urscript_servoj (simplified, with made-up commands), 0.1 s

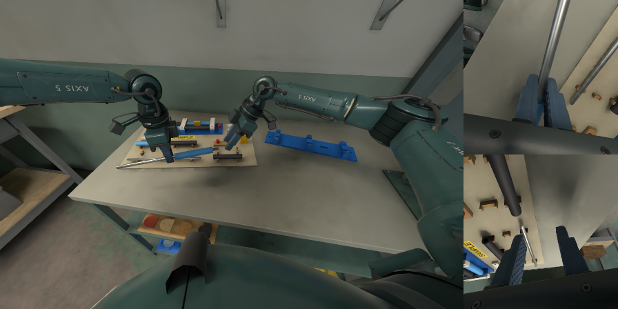R joints 87 39 -86 88 -71 68 138, 520 -87 933, 2 53 -85, -100 6 1, 37. L joints 114 25 -117 93 -68 74 -26, 479 103 941, -1 0 -100, 100 8 -1, 9. Torso joints 340. Base. Head -12 44. Camera 110 -16 1272, 71 -14 -69, -20 -98 0
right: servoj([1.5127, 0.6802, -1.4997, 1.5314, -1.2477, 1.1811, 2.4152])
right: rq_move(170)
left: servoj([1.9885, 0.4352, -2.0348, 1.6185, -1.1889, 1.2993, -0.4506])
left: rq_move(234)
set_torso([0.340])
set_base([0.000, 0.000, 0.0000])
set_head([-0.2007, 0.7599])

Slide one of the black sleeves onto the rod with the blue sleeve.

right: servoj([1.4437, 0.7331, -1.5184, 1.5050, -1.2849, 1.1130, 2.3766])
left: servoj([1.9895, 0.4359, -2.0341, 1.6191, -1.1882, 1.2999, -0.4505])
left: rq_move(254)
set_base([0.000, 0.000, 0.0001])
